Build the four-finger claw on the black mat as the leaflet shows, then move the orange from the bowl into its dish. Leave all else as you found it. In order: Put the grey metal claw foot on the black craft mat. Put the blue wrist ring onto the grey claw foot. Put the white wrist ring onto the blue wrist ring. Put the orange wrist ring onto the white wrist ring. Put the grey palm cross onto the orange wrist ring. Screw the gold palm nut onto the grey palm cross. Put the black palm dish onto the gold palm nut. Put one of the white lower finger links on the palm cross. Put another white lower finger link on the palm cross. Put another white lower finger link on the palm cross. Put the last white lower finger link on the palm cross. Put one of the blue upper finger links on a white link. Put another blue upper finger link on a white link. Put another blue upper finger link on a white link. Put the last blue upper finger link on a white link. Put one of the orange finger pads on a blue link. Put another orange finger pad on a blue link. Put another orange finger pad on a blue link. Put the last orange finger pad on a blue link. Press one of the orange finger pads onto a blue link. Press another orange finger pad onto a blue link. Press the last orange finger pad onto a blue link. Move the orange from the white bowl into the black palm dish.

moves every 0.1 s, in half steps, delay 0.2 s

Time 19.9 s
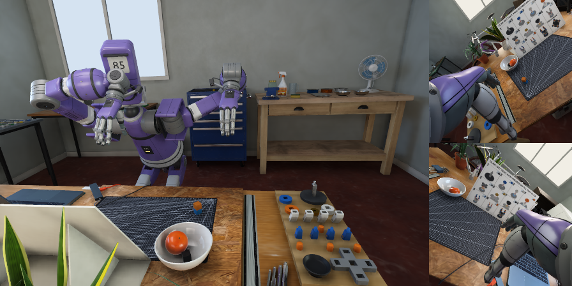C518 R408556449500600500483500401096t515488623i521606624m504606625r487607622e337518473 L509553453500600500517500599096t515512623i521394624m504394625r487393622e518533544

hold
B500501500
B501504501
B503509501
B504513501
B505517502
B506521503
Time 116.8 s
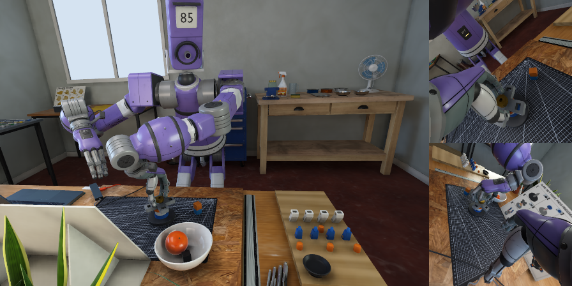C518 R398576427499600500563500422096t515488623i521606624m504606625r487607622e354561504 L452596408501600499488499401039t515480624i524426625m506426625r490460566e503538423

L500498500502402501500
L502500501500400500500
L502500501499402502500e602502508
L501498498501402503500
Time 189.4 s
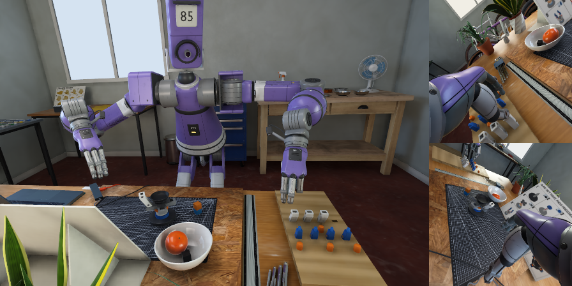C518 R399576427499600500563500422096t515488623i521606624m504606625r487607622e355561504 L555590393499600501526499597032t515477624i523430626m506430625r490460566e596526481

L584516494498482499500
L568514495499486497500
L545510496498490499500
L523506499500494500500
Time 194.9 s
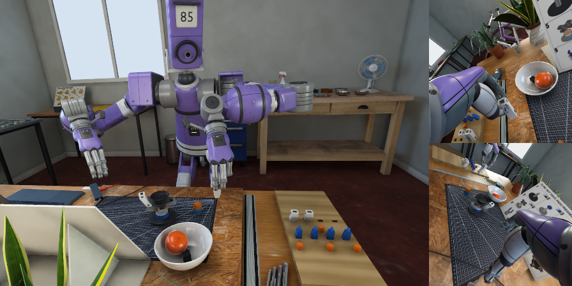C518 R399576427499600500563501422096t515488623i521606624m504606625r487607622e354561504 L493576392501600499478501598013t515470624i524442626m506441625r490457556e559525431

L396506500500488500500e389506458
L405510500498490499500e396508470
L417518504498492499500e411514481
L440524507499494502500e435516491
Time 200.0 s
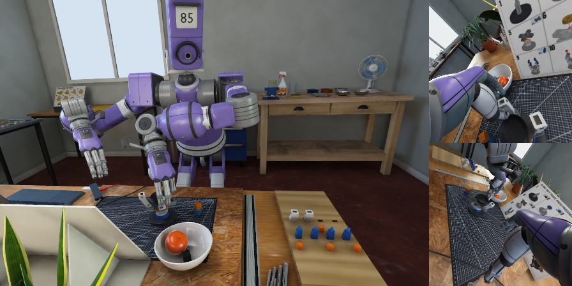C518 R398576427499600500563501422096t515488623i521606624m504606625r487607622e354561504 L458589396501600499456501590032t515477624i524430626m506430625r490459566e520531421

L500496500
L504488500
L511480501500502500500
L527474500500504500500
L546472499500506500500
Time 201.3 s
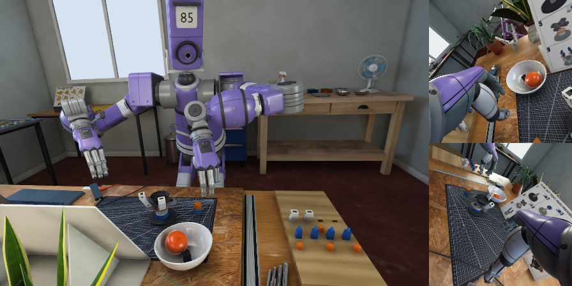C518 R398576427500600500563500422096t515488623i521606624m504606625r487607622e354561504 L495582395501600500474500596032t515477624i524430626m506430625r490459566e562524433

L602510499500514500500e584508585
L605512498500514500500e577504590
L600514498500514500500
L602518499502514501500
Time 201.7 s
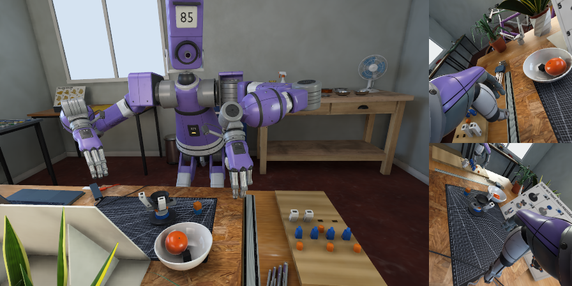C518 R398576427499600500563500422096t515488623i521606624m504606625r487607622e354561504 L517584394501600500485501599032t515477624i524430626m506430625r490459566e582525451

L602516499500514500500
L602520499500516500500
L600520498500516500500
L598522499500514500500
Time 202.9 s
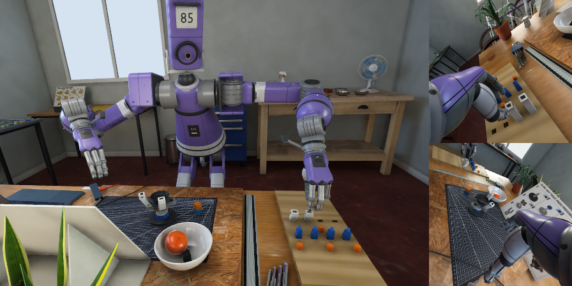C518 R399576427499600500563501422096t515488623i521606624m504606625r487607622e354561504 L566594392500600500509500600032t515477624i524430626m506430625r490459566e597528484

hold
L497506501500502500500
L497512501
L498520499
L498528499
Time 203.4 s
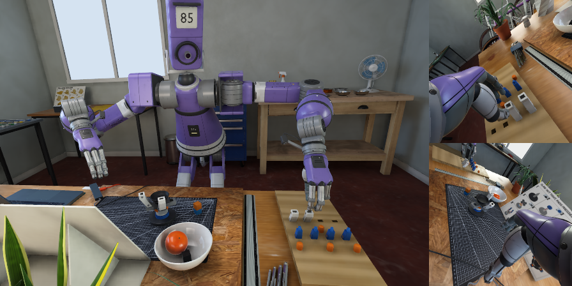C518 R398576427499600500563501422096t515488623i521606624m504606625r487607622e354561504 L566596393500600500510500599032t515477624i524430626m506430625r490459566e596528484

L499530502
L499526502
L500518500
L500510500
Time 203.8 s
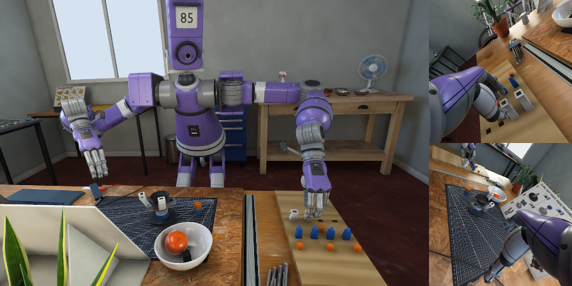C518 R398576427499600500563501422096t515488623i521606624m504606625r487607622e354561504 L566602393500600500510500600032t515477624i524430626m506430625r490459566e596529482

L500504500
L500502500
hold
hold
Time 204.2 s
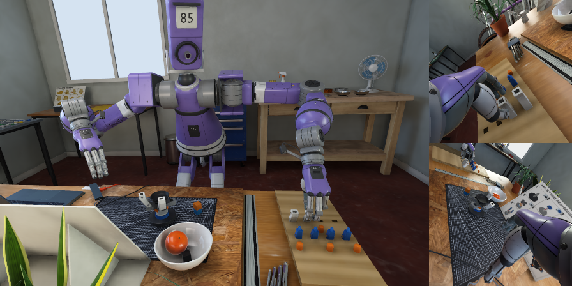C518 R398576427499600500563501422096t515488623i521606624m504606625r487607622e354561504 L566603393500600500510500600032t515477624i524430626m506430625r490459566e596529482

Lt500497500i499504500m500503500
Lt500494500i499506500m500505500
Li500506500
Lt500495500i500506500m500505500
Lt500495500i500506500m500505500
Li500506500m500505500
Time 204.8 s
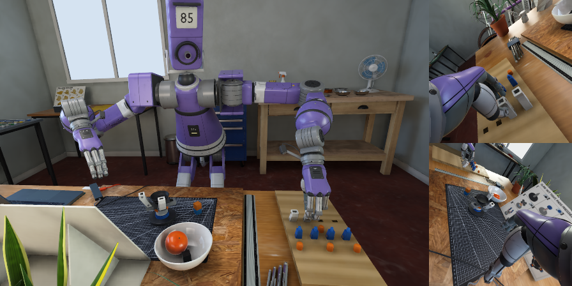C518 R398576427499600500563501422096t515488623i521606624m504606625r487607622e354561504 L566603393500600500510500600022t515472624i524436626m506434625r490459566e596529482

Lt500498500m500505500
Lt500501500i500501499m500505500
Lt500495498i499504498m500501499
Lt501489497i499505498m500501498r500500498
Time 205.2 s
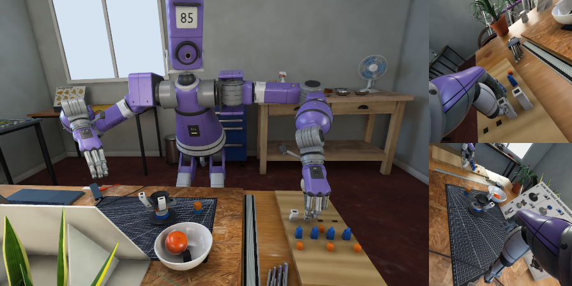C518 R398576427499600500563501422096t515488623i521606624m504606625r487607622e354561504 L566603393500600500510500600015t515470625i524440626m506439626r490459566e596529482

Lt501484496i499507499m500503498r500500497
Lt502486496i499507498
Lt501488497m499505498r500500497
L500494500r500500497
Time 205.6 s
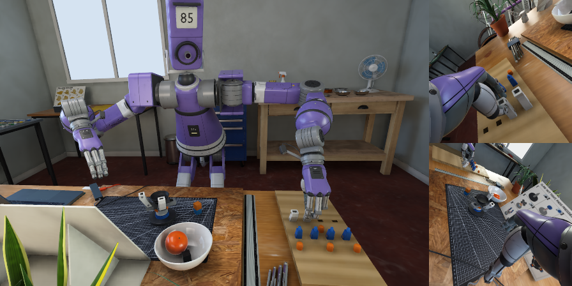C518 R398576427499600500563501422096t515488623i521606624m504606625r487607622e354561504 L566603393500600500510500600014t515469624i524440626m507439625r490459564e596529482

L500488500
L500472500r500500497
L498458499500502500500
L492446503500506500500
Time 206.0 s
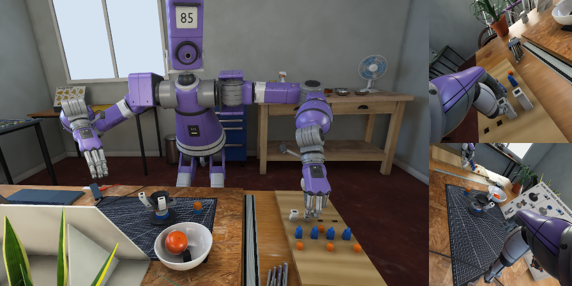C518 R399576427499600500563501422096t515488623i521606624m504606625r487607622e354561504 L566601393500600500510500600013t515469625i524441626m506439625r490459560e596529483

L481438506500512500500r500499498
L463444510500524500500
L444454512500536500500
L428468517502546501500r500499499
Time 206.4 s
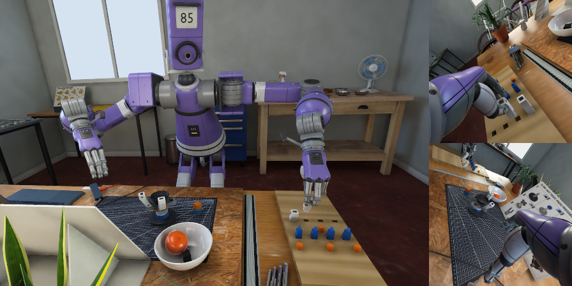C518 R399576427499600500563501422096t515488623i521606624m504606625r487607622e354561504 L563589394500600500517500599013t514469624i524441626m506439625r490459557e597527485

L417476520502552501500
L413480520500556500500
L412484522502558501500
Re501500498 L412486522502556501500e490492459
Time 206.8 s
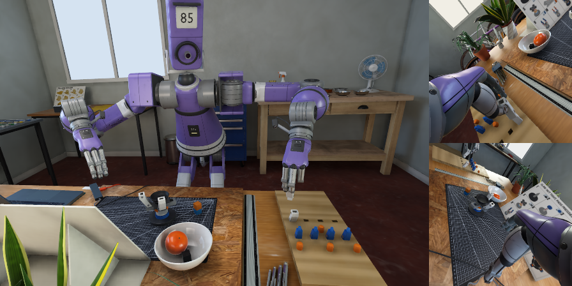C518 R399576427499600500563501422096t515488623i521606624m504606625r487607622e354561504 L546582398500600500551500586013t514469624i524441626m506439625r490458556e596527481

L412486522502556501500
L412484522501556503500
L409488523501558503500
L414490523500556500500
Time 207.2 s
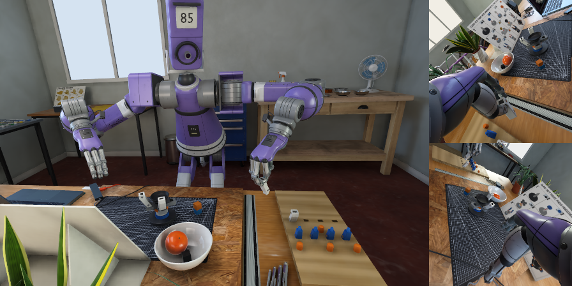C518 R398576427499600500563501422096t515488623i521606624m504606625r487607622e354561503 L527579403500600501583499556013t514469624i524441626m506439625r490458556e593525471

L412492522502556501500
L412492522502556501500e459488427
L410492521501556503500
L413492520501556503500
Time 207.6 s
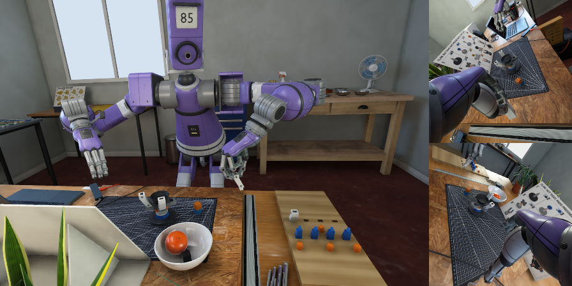C518 R399576427499600500563501422096t515488623i521606624m504606625r487607622e354561503 L507576408500600501599500516013t514469624i524441626m506439625r490458556e585524456

L412496522499558502500t503487496r500499499
L414496523500556500500
L414496523502554501500e421496432
L412498522501554503500
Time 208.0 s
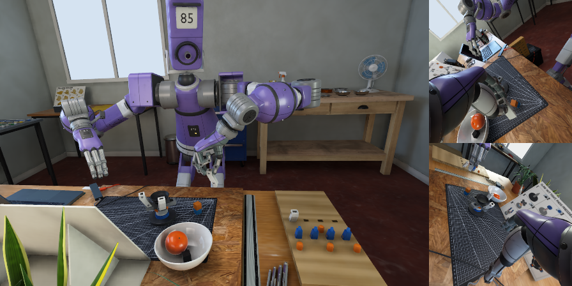C518 R399576427499600500563501422096t515488623i521606624m504606625r487607622e354561503 L488575413500600501596500472013t515469624i524441626m506439625r490457556e571524439

L412502522499556502500
L412504522499556502500
L409504523499556502500e387508452
L416510522500552500500e386506463
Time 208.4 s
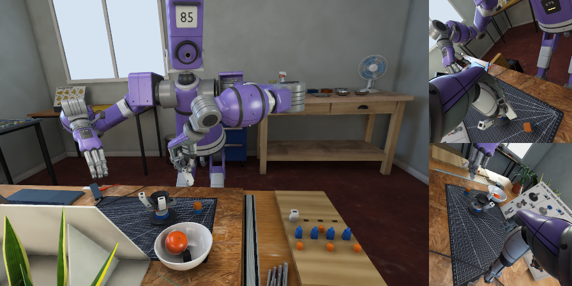C518 R398576427499600500563501422096t515488623i521606624m504606625r487607622e354561504 L471575418499600501579501439013t515468624i524441626m506439625r490457555e556524429

L423518518500550500500e390512474
L443526511499538502500e413516486
L462532503499528502500
L481532493499516502500
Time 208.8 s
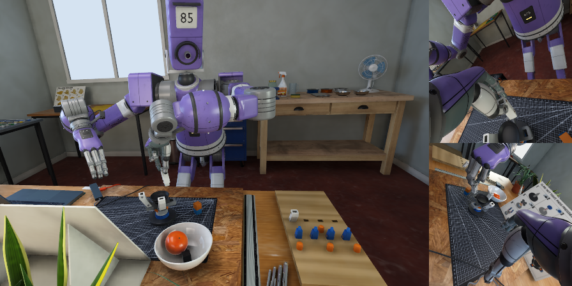C518 R398576427499600500563501422096t515488623i521606624m504606625r487607622e354561504 L451578423499600502545502411013t515468624i524441626m506439625r490457555e526528421

L495528488500506500500
L501518489
L504508493
L503504495
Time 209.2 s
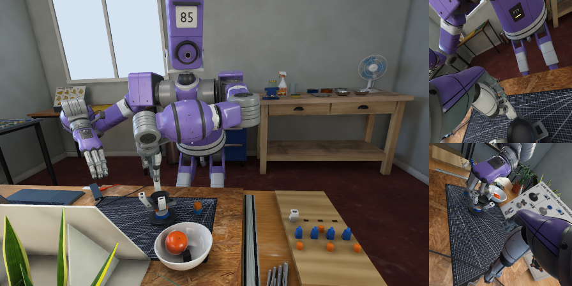C518 R398576427499600500563501422096t515488623i521606624m504606625r487607622e354561504 L447584422499600502535503407013t515468624i524441626m506439625r490457555e521531421

hold
L500500500
hold
hold
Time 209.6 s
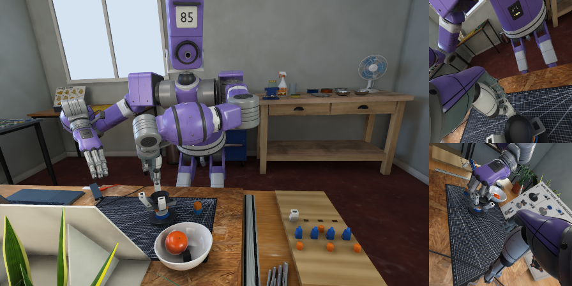C518 R398576427499600500563501422096t515488623i521606624m504606625r487607622e354561504 L448585421499600502536502407013t515468624i524441626m506439625r490457555e521532421

Lt501488496m500505498
L500500500500498500500
L500502500501496498500
L498502499501494498500
L498502499500494500500
hold
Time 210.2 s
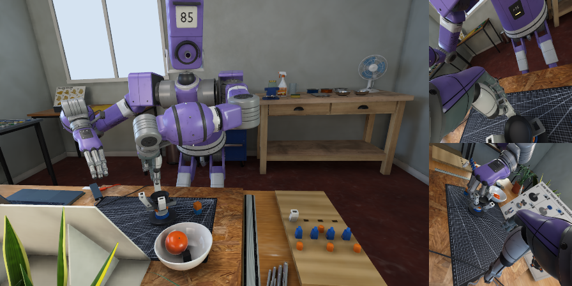C518 R399576427499600500563501422096t515488623i521606624m504606625r487607622e354561504 L448585421500600502537502407013t515468624i524441626m506439625r490457555e521532421

hold
hold
L500502500
L500504500
L502506501500498500500
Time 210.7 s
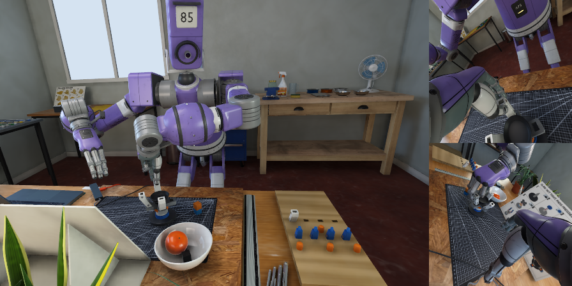C518 R398576427499600500563501422096t515488623i521606624m504606625r487607622e354561504 L448585421499600502539502408013t515468624i524441626m506439625r490457555e522532421

L502508501502496501500
L500512500502496501500
L499512497
L500510500
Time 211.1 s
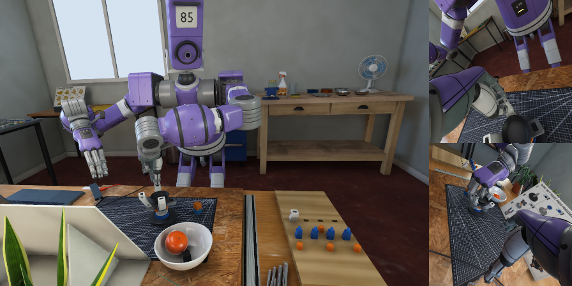C518 R398576427499600500563501422096t515488623i521606624m504606625r487607622e354561504 L448587421499600503541503409013t515468624i524441626m506439625r490457555e523533421

L500508500
hold
L500502500
hold
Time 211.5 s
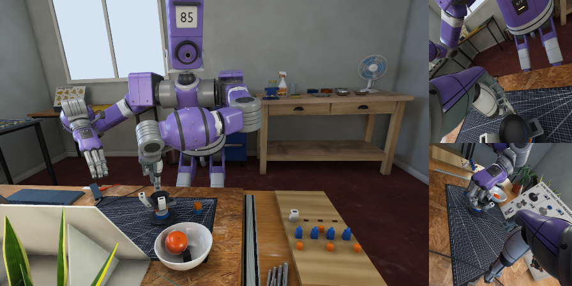C518 R398576427499600500563501422096t515488623i521606624m504606625r487607622e354561504 L448589421499600503542503409013t515468624i524441626m506439625r490457555e523534421

hold
Lt502491498i499506498m500504499
Lt501497499i499502499m500501499
Lt500501500i500499500m500499500
Lt500501500i500498500
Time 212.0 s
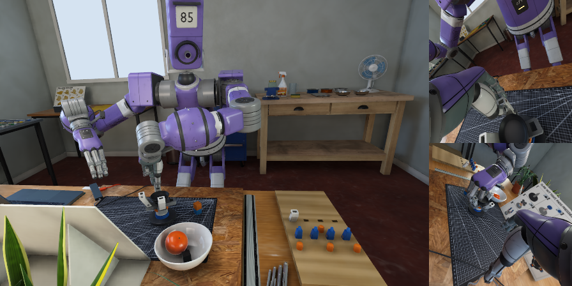C518 R398576427499600500563501422096t515488623i521606624m504606625r487607622e354561504 L448589421499600503542503409014t515469624i524440626m506439625r490457555e523534421

Lt500502500i500498500m500498500
Lt500502500i500498500m500497500
Lt500505500i500493500m500494500r500501502
Lt500506500i500491500m500493500r500501505
Lt501504500r500501506
Lr500501505
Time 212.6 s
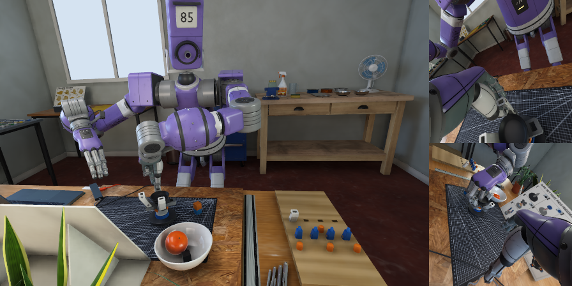C518 R398576427499600500563501422096t515488623i521606624m504606625r487607622e354561504 L448589421499600503542503409024t514473624i524435626m506434625r490457556e523534421

Lr500501505
Lr500502504
Lr500501503
L500496500
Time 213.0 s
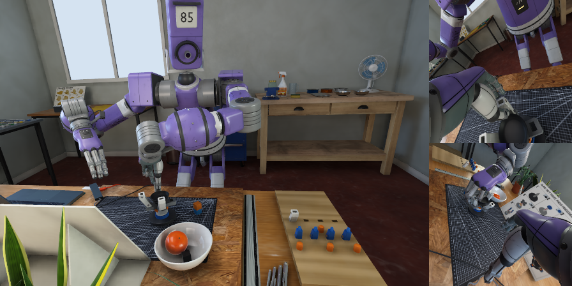C518 R398576427499600500563501422096t515488623i521606624m504606625r487607622e354561504 L448589421499600503542503409032t515476624i524429626m506430625r490459563e523534421

L501492498500498500500r500500501
L508484497500496500500e508486497
L518476496500494500500e523480499
L538472493500490500500e542480502
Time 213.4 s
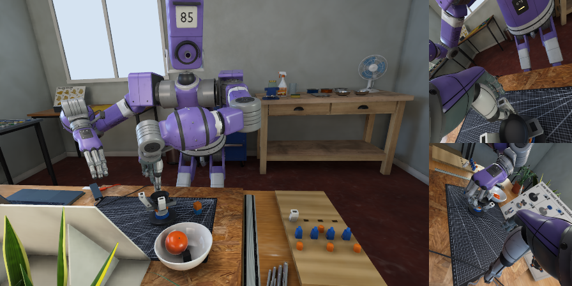C518 R398576427499600500563501422096t515488623i521606624m504606625r487607622e354561504 L448588421499600503543503410032t515476624i524429626m506430625r490460566e524533421

L558472488501486498500e563484508
L580478481501478498500e582486516
L593490477501474498500e595492525
L598496477500474500500e596496532
